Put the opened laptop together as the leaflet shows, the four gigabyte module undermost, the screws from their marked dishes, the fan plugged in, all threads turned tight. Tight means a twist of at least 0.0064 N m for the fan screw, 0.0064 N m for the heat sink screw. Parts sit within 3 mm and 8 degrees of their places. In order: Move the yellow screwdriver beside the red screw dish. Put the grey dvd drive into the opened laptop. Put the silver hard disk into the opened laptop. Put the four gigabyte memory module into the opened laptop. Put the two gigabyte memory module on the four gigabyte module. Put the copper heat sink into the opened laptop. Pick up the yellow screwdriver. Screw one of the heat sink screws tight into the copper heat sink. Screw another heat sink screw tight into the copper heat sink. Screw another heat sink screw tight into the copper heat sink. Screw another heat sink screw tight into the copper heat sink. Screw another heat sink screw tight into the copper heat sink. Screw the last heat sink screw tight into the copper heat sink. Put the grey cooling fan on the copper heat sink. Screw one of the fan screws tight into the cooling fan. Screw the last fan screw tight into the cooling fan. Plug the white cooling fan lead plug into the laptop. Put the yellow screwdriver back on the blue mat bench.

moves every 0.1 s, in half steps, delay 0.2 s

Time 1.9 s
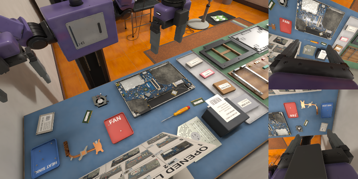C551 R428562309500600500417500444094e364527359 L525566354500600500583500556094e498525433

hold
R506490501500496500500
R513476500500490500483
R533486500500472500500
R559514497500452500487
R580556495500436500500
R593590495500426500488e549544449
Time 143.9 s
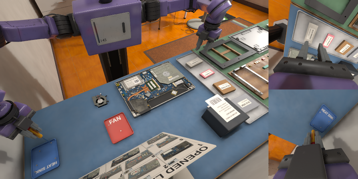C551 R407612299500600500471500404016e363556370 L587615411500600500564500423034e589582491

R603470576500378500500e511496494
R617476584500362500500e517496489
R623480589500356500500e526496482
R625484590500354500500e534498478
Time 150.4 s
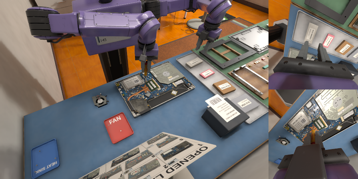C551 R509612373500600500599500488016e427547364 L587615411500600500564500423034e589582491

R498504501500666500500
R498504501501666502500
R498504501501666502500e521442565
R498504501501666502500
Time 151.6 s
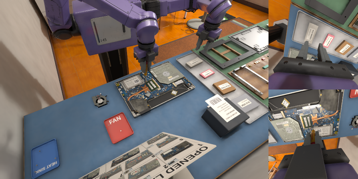C551 R509612374500600500407500462016e435523392 L587615411500600500564500423034e589582491

R502504499500664500500e507500505
R502504499500666500500e514496524
R502504499500658500500
R500504500500618500500
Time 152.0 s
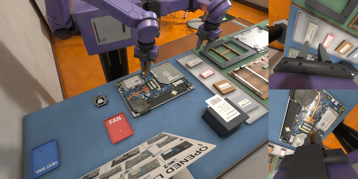C551 R510612374500600500411500546016e436522393 L587615411500600500564500423034e589582491

hold
R500504500498530501500
hold
hold
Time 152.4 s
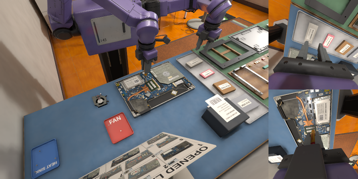C551 R510612373500600500454500589016e438521399 L587615411500600500564500423034e589582491

hold
R498494501500448500500
R498486501500398500500e472506451
R498484501500356500500e463514430
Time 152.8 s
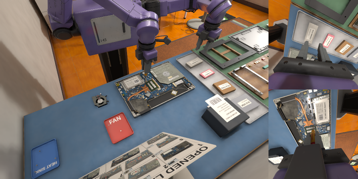C551 R510612373500600500456500590016e439521400 L587615411500600500564500423034e589582491

R498488501500338500500e461524418
R498494501500334500500e466532418
R498498501500332500500
R497500500500332500500
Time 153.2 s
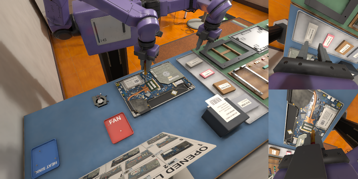C551 R510610374500600500408500539016e434523392 L587615411500600500564500423034e589582491

R497500500500332500500e473552424
R498500497500332500500
R498500497500332500500e480564429
R499500496500332500500
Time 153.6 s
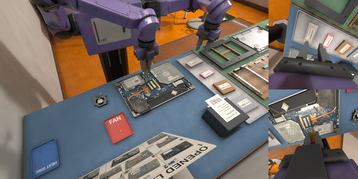C551 R509610374500600500412500453016e430529380 L587615411500600500564500423034e589582491

R500500497500330500500e489570440
R500500497500330500500
R499500498500330500500e496576450
R500500497500332500500
